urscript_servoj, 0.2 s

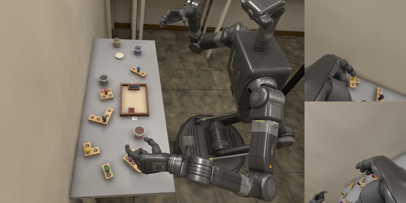R joints 38 36 18 134 -94 70 -98, 427 -172 300, 6 100 -6, 100 -6 3, 96, tips 15 -12 123, 21 106 124, 4 106 125, -13 107 122, -28 104 102. L joints 28 63 14 98 88 -53 50, 573 424 194, 45 -78 -43, -88 -48 -5, 36, tips 15 -11 124, 15 -81 125, 6 -43 74, -10 -40 66, -21 -39 60. Torso joints 155. Camera 586 764 851, -7 -63 -78, -100 -1 10
servoj([0.6709, 0.6297, 0.3078, 2.3404, -1.6449, 1.2145, -1.7103]) # right
rq_move(0) # right
set_thumb([0.015, -0.012, 0.123]) # right
set_index([0.021, 0.106, 0.124]) # right
set_middle([0.004, 0.106, 0.125]) # right
set_ring([-0.013, 0.107, 0.122]) # right
set_little([-0.028, 0.104, 0.102]) # right
servoj([0.4876, 1.0943, 0.2423, 1.7041, 1.5360, -0.9300, 0.8758]) # left
rq_move(159) # left
set_thumb([0.015, -0.011, 0.124]) # left
set_index([0.015, -0.081, 0.125]) # left
set_middle([0.006, -0.043, 0.074]) # left
set_ring([-0.010, -0.040, 0.066]) # left
set_little([-0.021, -0.039, 0.060]) # left
set_torso([0.155])

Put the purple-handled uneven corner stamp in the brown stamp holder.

servoj([0.6466, 1.0481, 0.0965, 1.4566, 1.6963, -1.0711, 0.5153]) # left
rq_move(157) # left
set_index([0.016, -0.082, 0.125]) # left
set_middle([0.006, -0.044, 0.075]) # left
set_ring([-0.010, -0.040, 0.065]) # left
set_little([-0.020, -0.039, 0.060]) # left
